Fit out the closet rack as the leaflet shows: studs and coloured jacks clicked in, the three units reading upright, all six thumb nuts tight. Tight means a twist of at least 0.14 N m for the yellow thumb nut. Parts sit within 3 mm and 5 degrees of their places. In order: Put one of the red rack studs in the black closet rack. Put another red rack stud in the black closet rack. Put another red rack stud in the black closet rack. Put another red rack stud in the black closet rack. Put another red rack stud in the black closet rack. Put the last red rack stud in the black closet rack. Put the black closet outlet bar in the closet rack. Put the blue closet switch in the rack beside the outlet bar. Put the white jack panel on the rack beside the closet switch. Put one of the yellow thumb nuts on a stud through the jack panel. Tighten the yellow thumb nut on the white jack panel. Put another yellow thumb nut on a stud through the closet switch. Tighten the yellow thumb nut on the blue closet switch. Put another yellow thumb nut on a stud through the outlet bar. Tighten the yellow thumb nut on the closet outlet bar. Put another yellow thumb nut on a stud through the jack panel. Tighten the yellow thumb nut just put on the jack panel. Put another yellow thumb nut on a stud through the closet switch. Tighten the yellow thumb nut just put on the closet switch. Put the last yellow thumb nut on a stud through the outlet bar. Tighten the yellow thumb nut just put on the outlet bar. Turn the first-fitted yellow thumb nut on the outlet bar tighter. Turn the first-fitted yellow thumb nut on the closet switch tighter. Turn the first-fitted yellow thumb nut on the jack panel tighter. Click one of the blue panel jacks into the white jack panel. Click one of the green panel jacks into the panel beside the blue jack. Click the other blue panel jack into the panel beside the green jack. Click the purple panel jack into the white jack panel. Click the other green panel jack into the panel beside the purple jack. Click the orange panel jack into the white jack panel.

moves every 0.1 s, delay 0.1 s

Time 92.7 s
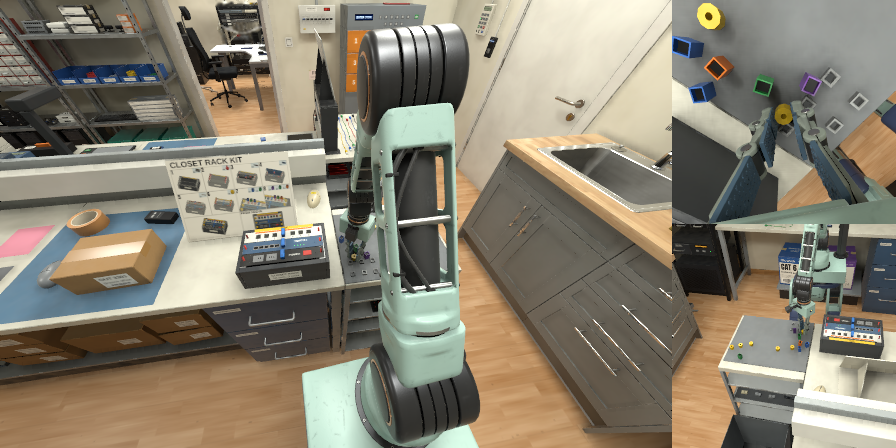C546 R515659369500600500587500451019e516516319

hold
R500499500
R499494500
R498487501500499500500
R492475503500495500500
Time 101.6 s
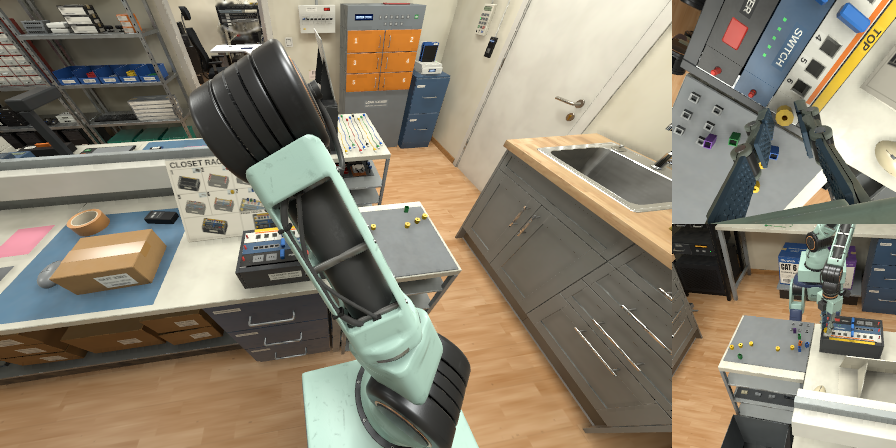C546 R484635381500600500406500535029e485519306

R501500500500441500500
R500500500500442500500e515496505
R500500500499440500500
R500500500499440500500
R500499501500440500500
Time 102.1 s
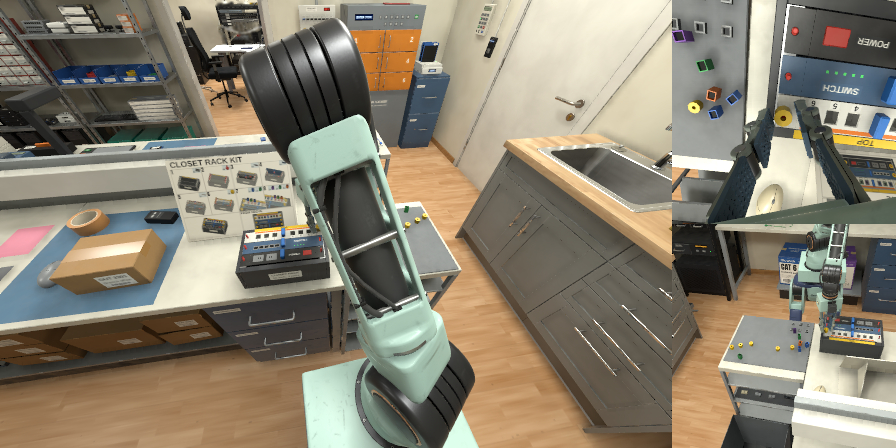C546 R484634381500600499427499431029e495516309

R500499501500440500500
R500500500500441500500
R500500500500441500500e511498504
R500500500500442500500
R500500500500441500500
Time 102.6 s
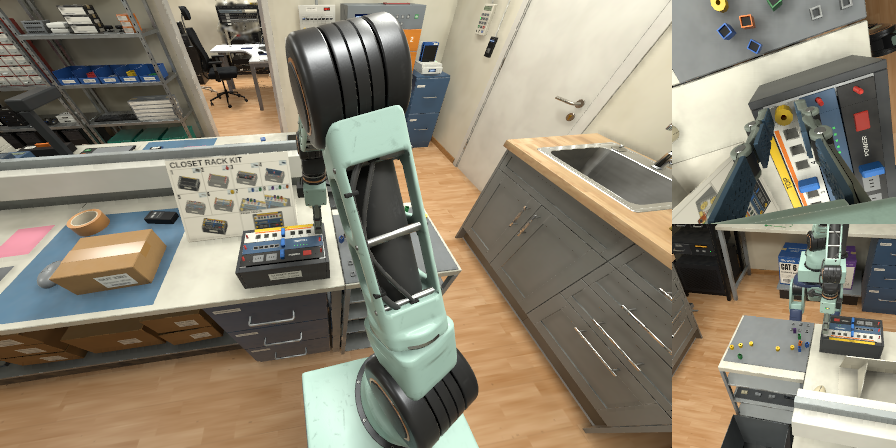C546 R484634381500600499531499405029e502514312

R500500500500441500500
R500500500500441500500
R500500500500442500471
R500500500500460500500e506500502
R500500500500485500500
